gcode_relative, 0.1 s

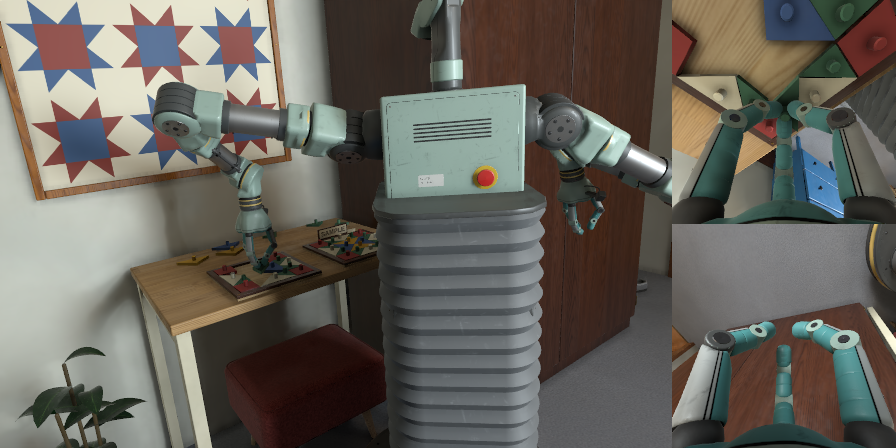R 320 -384 71, 14 -25 -96, 16 96 -22, 22, tips 0 -19 146, 16 9 146, -16 9 146. L 129 503 66, 0 0 -100, 46 -89 0, 7, tips 0 13 146, 9 -5 146, -10 -6 146. Base. Camera -988 84 462, 95 17 -26, 15 -98 -9

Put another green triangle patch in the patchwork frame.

T1 G91 G1 X0.0 Y0.0 Z0.0 A0.0 B0.0 C0.0 S22.0
T2 G91 G1 X0.0 Y0.0 Z0.0 A-0.1 B0.2 C0.0 S0.0
